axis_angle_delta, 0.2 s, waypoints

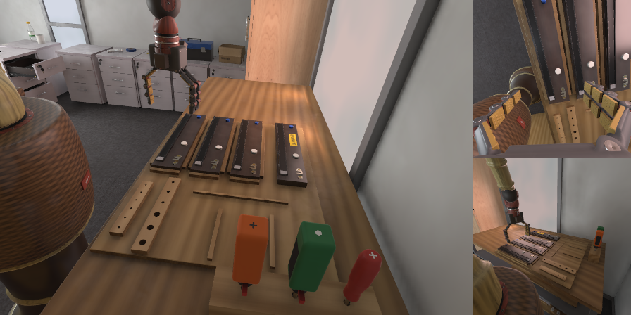R 444 136 171, -1 0 -100, 90 -44 0, 131. Base. Camera 494 -615 487, 18 81 -55, 98 -17 6

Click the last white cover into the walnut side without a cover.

done
